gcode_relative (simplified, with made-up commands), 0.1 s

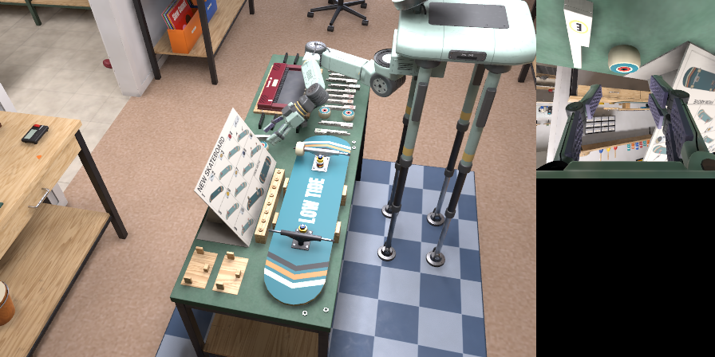R 659 300 80, 71 41 -57, -49 87 1, 64. Base. Camera 243 1694 1346, 21 -66 -72, -97 -23 -7

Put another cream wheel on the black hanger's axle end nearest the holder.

G91 G1 X3.9 Y1.8 Z-2.9
